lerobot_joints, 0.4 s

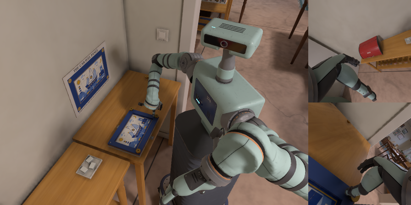R joints 20 66 -61 128 112 -140 -103, 181 -335 48, 0 0 -100, -71 -70 0, 57, tips 16 1 104, 18 71 105, 3 70 105. L joints -14 114 55 95 140 -105 55, 379 415 574, 0 0 -100, -100 0 0, 81, tips 13 10 103, 18 -89 104, 3 -90 105. Torso joints 333. Base. Camera 511 600 1092, -23 -68 -70, -95 31 0
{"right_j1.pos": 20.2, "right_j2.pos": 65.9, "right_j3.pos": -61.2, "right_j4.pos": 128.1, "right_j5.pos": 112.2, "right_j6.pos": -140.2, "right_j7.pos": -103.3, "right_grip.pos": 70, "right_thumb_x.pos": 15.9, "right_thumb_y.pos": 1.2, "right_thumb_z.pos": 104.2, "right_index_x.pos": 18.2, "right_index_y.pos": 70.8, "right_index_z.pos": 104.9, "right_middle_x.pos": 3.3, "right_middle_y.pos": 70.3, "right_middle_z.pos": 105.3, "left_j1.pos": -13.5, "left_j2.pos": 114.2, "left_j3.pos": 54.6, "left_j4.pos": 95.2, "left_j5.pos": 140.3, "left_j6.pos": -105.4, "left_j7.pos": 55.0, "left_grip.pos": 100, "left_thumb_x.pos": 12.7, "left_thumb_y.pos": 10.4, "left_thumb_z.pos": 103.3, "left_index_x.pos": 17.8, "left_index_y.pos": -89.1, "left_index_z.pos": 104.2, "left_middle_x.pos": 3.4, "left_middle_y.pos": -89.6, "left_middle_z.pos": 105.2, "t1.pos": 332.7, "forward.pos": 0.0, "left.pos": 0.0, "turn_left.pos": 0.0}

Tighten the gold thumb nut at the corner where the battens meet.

{"right_j1.pos": 21.7, "right_j2.pos": 64.0, "right_j3.pos": -65.8, "right_j4.pos": 130.7, "right_j5.pos": 112.4, "right_j6.pos": -141.1, "right_j7.pos": -97.2, "right_grip.pos": 56, "right_thumb_x.pos": 12.1, "right_thumb_y.pos": 13.7, "right_thumb_z.pos": 104.2, "right_index_x.pos": 18.2, "right_index_y.pos": 70.5, "right_index_z.pos": 105.0, "right_middle_x.pos": 3.4, "right_middle_y.pos": 70.3, "right_middle_z.pos": 105.2, "left_j1.pos": -13.7, "left_j2.pos": 114.2, "left_j3.pos": 54.5, "left_j4.pos": 95.0, "left_j5.pos": 140.2, "left_j6.pos": -105.2, "left_j7.pos": 54.7, "left_grip.pos": 100, "left_thumb_x.pos": 12.7, "left_thumb_y.pos": 10.4, "left_thumb_z.pos": 103.3, "left_index_x.pos": 17.8, "left_index_y.pos": -89.1, "left_index_z.pos": 104.2, "left_middle_x.pos": 3.4, "left_middle_y.pos": -89.6, "left_middle_z.pos": 105.2, "t1.pos": 332.7, "forward.pos": 0.1, "left.pos": -0.1, "turn_left.pos": 0.0}
